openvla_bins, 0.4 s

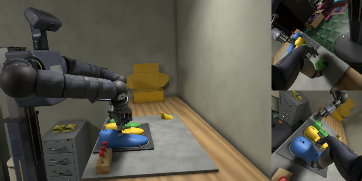R -65 174 861, 8 98 18, -1 -18 98, 61, tips 15 9 124, 24 85 125, 6 85 126, -10 40 66, -21 39 60. L -126 148 1205, 6 98 17, 32 -18 93, 57, tips 15 -11 125, 24 -83 126, 6 -83 126, -10 -40 66, -22 -39 59. Camera 402, -6 -98 -17

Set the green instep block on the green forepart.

114 115 79 130 179 138 97 128 141 127 128 120 127 128 120 127 128 128 126 128 128 126 129 146 131 128 128 128 128 128 121 128 128 134 128 128 135 128 128 128 128 128 128 128
